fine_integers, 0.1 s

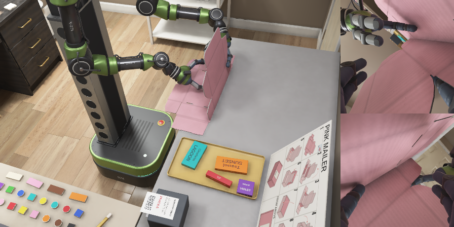R 487 29 48, 71 62 -34, -40 75 52, 109, tips 0 -62 146, 12 64 146, -12 64 146. L 526 91 108, 4 -99 -13, 81 11 -58, 102, tips 0 62 145, 12 -57 147, -12 -57 147. Base. Camera 817 -1086 1096, -29 60 -75, 93 34 -9
48699,2859,4812,-1327,20181,8590,10865,0,-6196,14650,1151,6379,14647,-1152,6379,14647,52630,9125,10848,8638,17776,-15311,10178,0,6226,14533,1152,-5662,14685,-1152,-5662,14685,0,0,0

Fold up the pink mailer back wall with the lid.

48625,2577,3387,-1118,20426,8923,12610,0,-9075,13455,1152,6414,14640,-1152,6414,14640,50601,8995,10385,8292,17281,-14835,10600,0,6426,14633,1152,-6162,14685,-1152,-6162,14685,-10,-14,-5
